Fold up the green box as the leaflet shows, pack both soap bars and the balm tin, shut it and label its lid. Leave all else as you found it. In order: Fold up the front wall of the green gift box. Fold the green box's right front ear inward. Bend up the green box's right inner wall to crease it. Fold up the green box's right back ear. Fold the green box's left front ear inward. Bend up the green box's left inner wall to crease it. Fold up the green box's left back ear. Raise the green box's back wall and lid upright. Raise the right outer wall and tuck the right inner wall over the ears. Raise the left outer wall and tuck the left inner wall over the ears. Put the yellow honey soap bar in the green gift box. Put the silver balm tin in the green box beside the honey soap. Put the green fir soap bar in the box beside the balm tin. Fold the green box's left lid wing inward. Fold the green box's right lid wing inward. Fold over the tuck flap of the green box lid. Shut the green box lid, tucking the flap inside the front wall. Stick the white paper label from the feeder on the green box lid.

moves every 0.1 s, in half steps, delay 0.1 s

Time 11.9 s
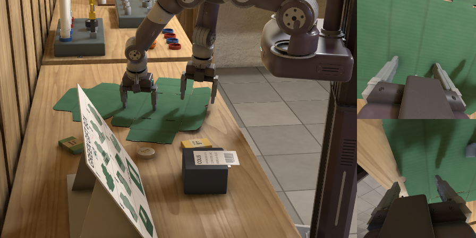C525 R518686697494600507402493516094e538562700 L469691689504597525599500484093e510584658

R509518539500500500500
hold
hold
hold
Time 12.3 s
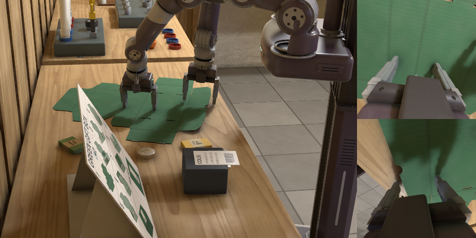C525 R519689702494600507402493516094e539564704 L469691689504597525599500484093e510584658

R496506501500498500500
R491512502 L511520501
R485510504500498500500
R483502504
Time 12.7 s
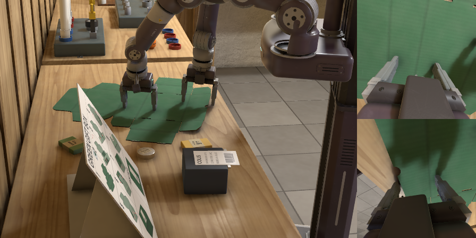C525 R518690702494600507401493515094e538566704 L469691689504597525599501484093e510584658

R485496504
R490492503
R486478501498500504500
R483466501498500507500
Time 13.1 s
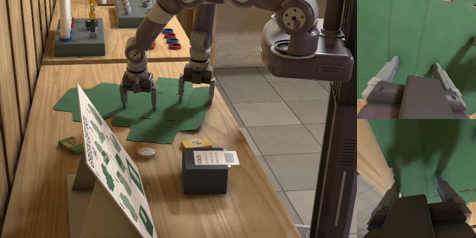C525 R516690703495600507401494515094e535566704 L469691689503597525599501484093e510584658

R480460501498500507500
R476460502498498507500
R471460503498498510500
R464460503496500511500
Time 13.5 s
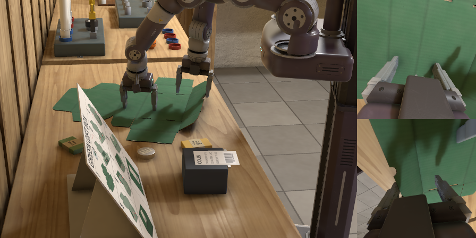C525 R511680704490599505402489515094e537557706 L469691689504597525599501484093e510584658

R455466505496500511500
R445472506
R437480508498500507500
R435490509496500508500
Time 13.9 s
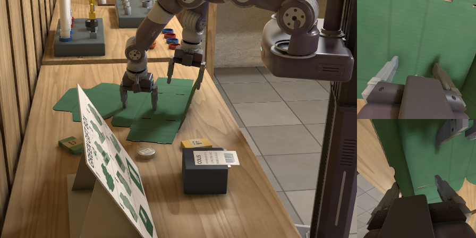C525 R502674705486599503402485515094e534553709 L469691689504597525599501484093e510584658

R435500509
R436510511
R445520509501498504500
R454526507
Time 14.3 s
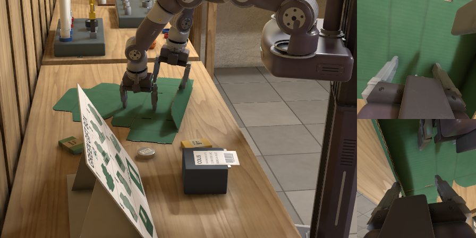C525 R491676706484599502402484515094e529555710 L469691689504597525599501484093e510584658

R467526507
R475524505
R480524504
R480528504
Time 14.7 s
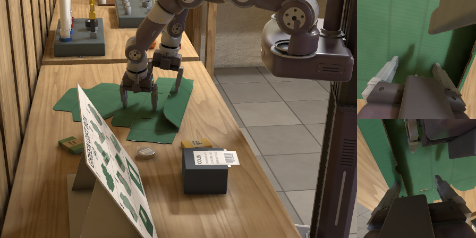C525 R486680707485599502402485514094e525562711 L469691690503597525599501484093e510584658

R480528504
R483526504
R490512503
R501494502
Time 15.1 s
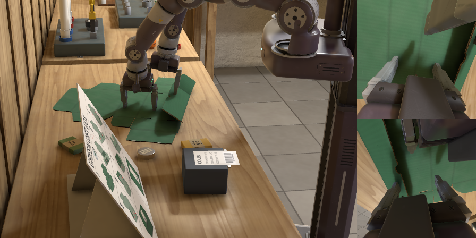C525 R485682707487599502402486514094e525564711 L469691690504597525599501484093e510584658

R522472498501502507500
R545454495501502502500
R558450492503500497500
R563452495504500492487 L510516500
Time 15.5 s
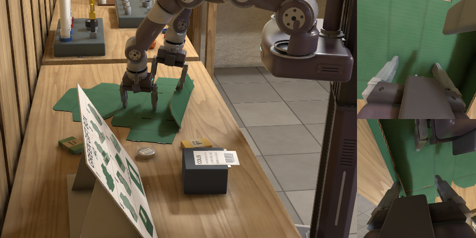C525 R492675706486599503402485515094e528557710 L469691690504597525599500484093e510584658

R577452515500502484500 L509500498
R593454535495500478481 L513482497500498500500
R606470548494500474500 L527470496
R612486556493500469484 L549468494
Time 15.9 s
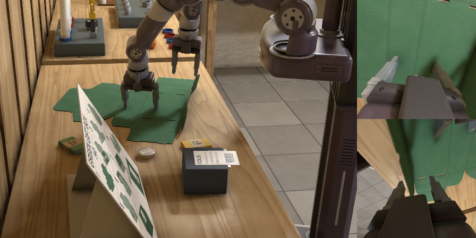C525 R509665711498600502401497515066e536544713 L471689689504597525599500484094e511581658

R616494557492500468500 L572482490502500499500
R607500552493500469504 L581494488
R569524531496500480500 L568508489
R529548510499500493506 L545518492
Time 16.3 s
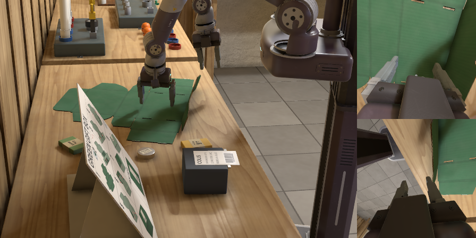C525 R531665723518598496403519515054e538541723 L486686687504597526599500485094e515570658

R510554500 L523524497
R503546497 L512524498
R504526499 L504524499
R504508499 L503522500
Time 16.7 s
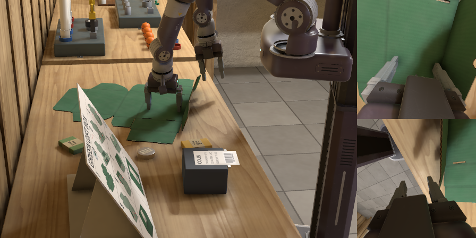C525 R533676723520598496403521514056e532550725 L490691686504597526599500484093e516572659

L504520499
hold
L504520499
hold
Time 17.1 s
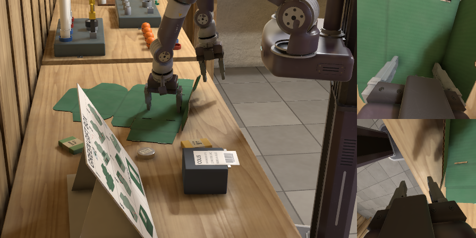C525 R534677723520598497403520514056e531552725 L490691686504597525599500484093e516573659

hold
hold
hold
R497498500
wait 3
R484504534502500499508
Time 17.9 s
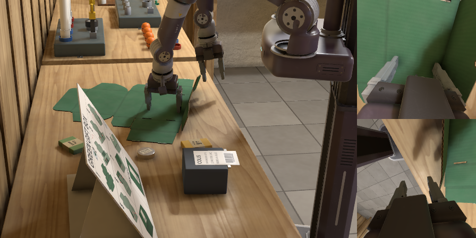C525 R533676723520598497403520514056e531551725 L490691686504597525599500484093e516573659

R465510565
R446508551
R434504520
R433502490502500509500
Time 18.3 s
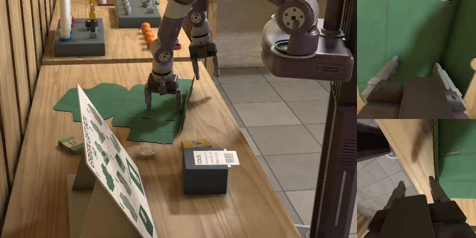C525 R526678732521598497403521515064e530554732 L490691686504597525599500484093e516573659

R439504470503500516500
R445504452504498520500
R460506438504496520497
R476506429502496519500
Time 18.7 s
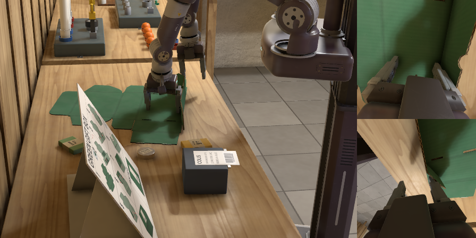C525 R514678728512599499402512516063e528555727 L489691686503597525599500484093e516573658

R495504434500498516480
R504502445500498510500 L508520504
R509500457500498503479
R508500468498498501500
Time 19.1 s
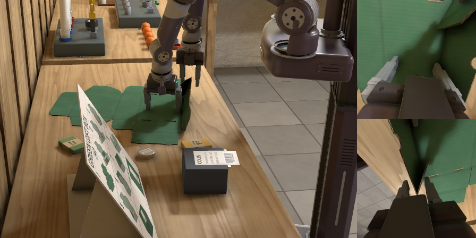C525 R511679714501600501401500515043e529555716 L489691686504597525599500484094e516573659

R506500479498500501490
R504500489
R508504491
R506504492499498496500
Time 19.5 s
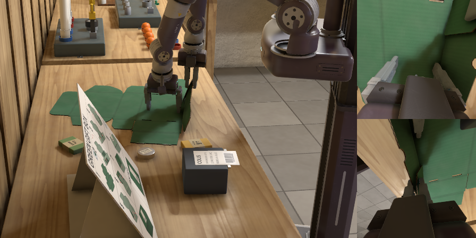C525 R512679710498600501401498515017e530554712 L490691686504597525599500483094e516573659

R506504495499498496529
R504502505
R498498520499498496533
R494490546498500494500
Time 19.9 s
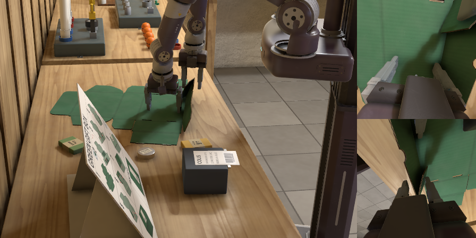C525 R513679710499600501401499515046e530555712 L490691686504597525599500483094e516573659

R495482566497500490506
R507466572497500484500
R517454571499506483504
R501460564501534489500
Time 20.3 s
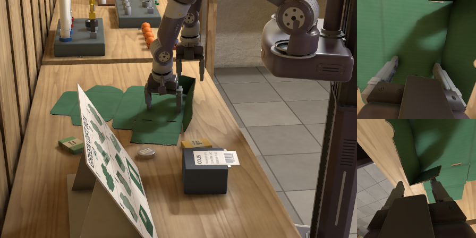C525 R512675722507600498401507515070e530552723 L490691686504597525599500483094e516573659

R480476558502564496505
R467484555503580500500
R466490553504582502505
R468512552504582502500
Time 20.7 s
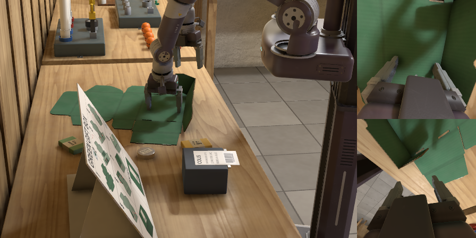C525 R509668737509599494421511560084e533548736 L490691686504597525599500483094e516573659

R468536552504582502505
R466546553504580502500
R466548553504580502504
R466548553503580503500
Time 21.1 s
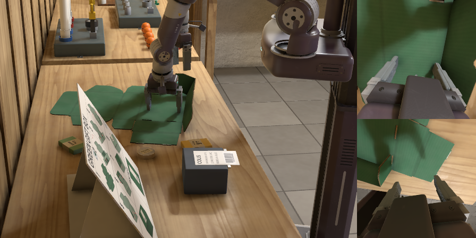C525 R502674747504600492464509593089e530555743 L490691686504597525599500483094e516573659

R468548549503576503500
R481550531504546502500
R495550509503516500500
R500540497
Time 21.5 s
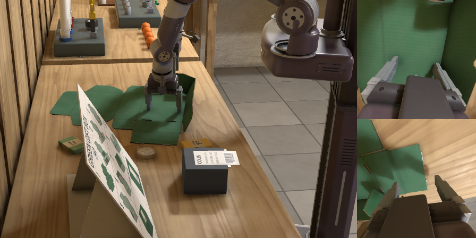C525 R496686757500600493515507599093e527569750 L490691686504597525599500483094e516573659

R499528496
R500514497
hold
R500504500498498501500
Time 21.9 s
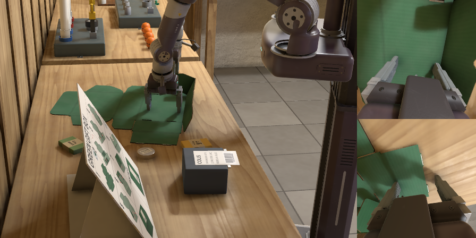C525 R496691756500600494515506599093e526572750 L490691686504597525599500483094e516573659

hold
hold
R476502481499492498500
R458500464499486498500
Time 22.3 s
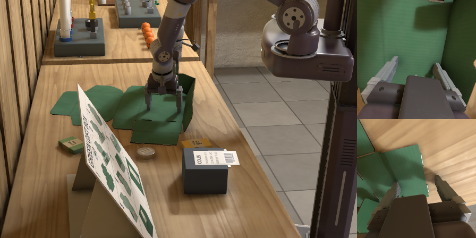C525 R496691756499600494515506599093e526572750 L490691686504597525599500483094e516573659

R465500464498488501500
R487498474
R494496487
R497494487
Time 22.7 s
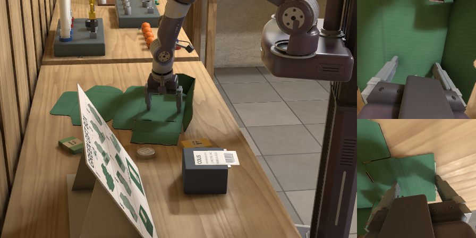C525 R490691751500600494508506599094e524573745 L490691686504597524599500483094e516573659

R498484488
R500476487
R499468483
R499464480
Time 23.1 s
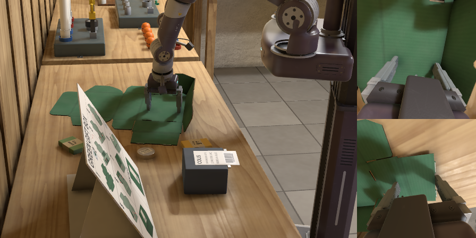C525 R490688750500600495508505600094e524571744 L490691686504597524599500484094e516573659

R498464476
R498470478
R501494504
R502522532
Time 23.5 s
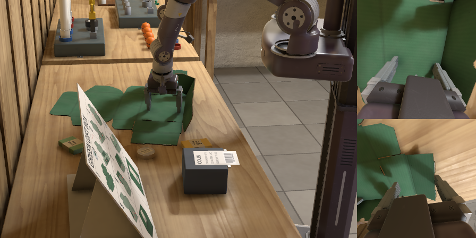C525 R490680747500600495508505600094e526564742 L490691686504597524599500484094e516573659

R502544532
R502550519
R502538506
R500522497
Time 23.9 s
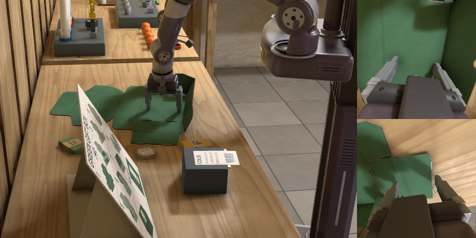C525 R490688753500600493508507599093e525571746 L490691686504597525599500484094e516573659

R498508488
R500502484
R499498486
R498494491
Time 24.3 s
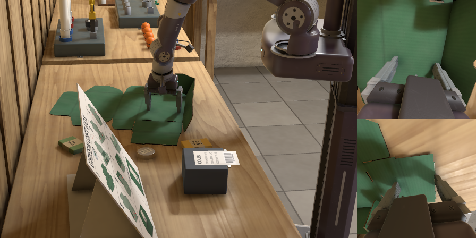C525 R490691751500600493508507599093e524573745 L490691686504597525599500484094e516573659

R498482488
R499470486
R498464481496498501500
R497464477493498501500
